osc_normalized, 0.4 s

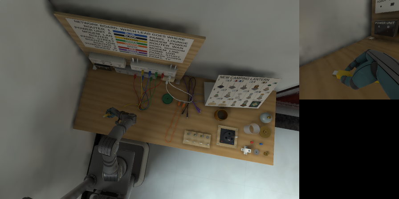R 401 146 71, -44 67 -60, 84 54 0, 3, tips 13 29 103, 14 52 105, 6 38 53. Base. Camera 322 -166 1356, 19 2 -98, 18 -98 1

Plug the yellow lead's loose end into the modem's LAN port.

[0.174, -0.039, 0.125, 0.003, -0.005, -0.460, 1.00, 0.000, 0.000, 0.000, 0.000, 0.000, 0.000, 0.000, 0.000, 0.000, 0.000, 0.000, 0.000]
